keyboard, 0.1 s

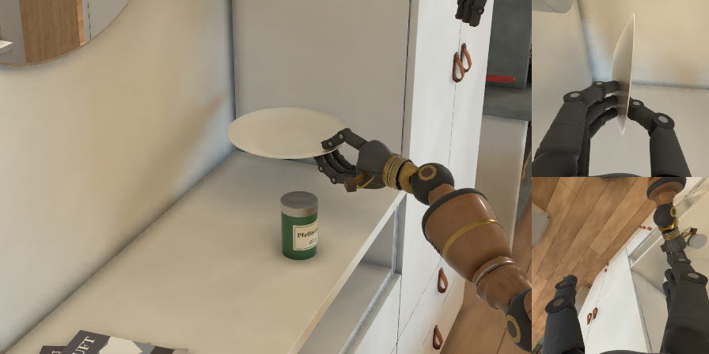R 412 455 1523, 0 100 0, -94 0 -34, 126, tips 0 -75 145, 23 74 147, 0 74 147, -23 74 147. L 109 733 1542, -74 2 67, -1 -100 1, 1, tips 0 8 144, 23 -10 145, 0 -10 145, -23 -10 145. Camera 1732, -1 46 89, 100 2 0

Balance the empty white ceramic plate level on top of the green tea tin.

L> d1 s21 e1 x1
